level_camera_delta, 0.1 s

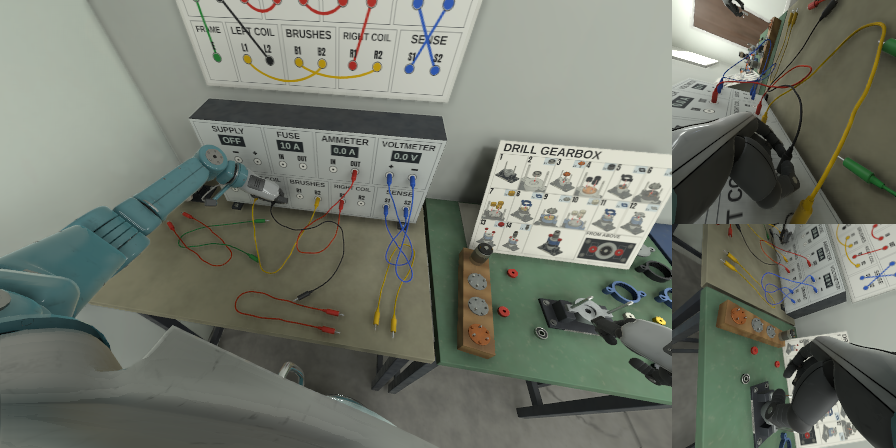R 468 454 104, 35 92 19, -47 0 88, 11, tips 18 28 106, 17 66 108, 6 43 74. L -183 551 546, 11 88 46, -98 0 22, 2, tips 18 -34 106, 19 -57 107, 6 -45 63. Base. Head 21 51. Camera 617, 0 77 64, 100 0 0

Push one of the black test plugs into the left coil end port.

R500500500500500500501t500500500i500500499m500500500 L501499506500502500498t503475483i505523482m500500501 B500500500
